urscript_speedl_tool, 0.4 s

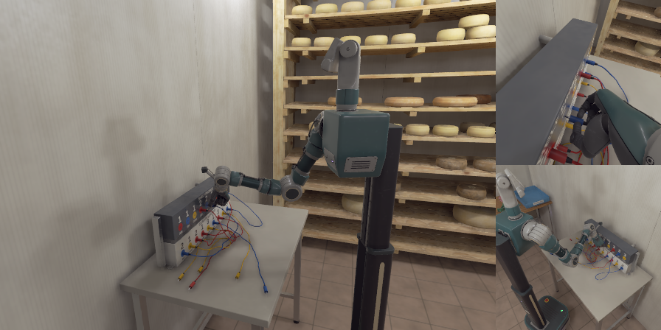R -190 579 1324, -47 88 -5, 35 24 91, 2, tips 18 34 106, 18 57 108, 6 45 65, -10 42 57, -21 41 52. Base. Camera 733, -1 27 96, 100 2 0

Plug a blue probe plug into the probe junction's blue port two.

speedl(in_tool([0.004, -0.001, 0.002, 0.00, 0.00, 0.00]), a=5)
rq_move(254)
set_thumb([0.003, 0.027, -0.016])
set_index([0.004, -0.021, -0.014])
set_middle([0.000, 0.000, 0.003])
set_ring([0.000, 0.000, 0.003])
set_little([0.000, 0.000, 0.002])
set_base([0.000, 0.000, 0.000])
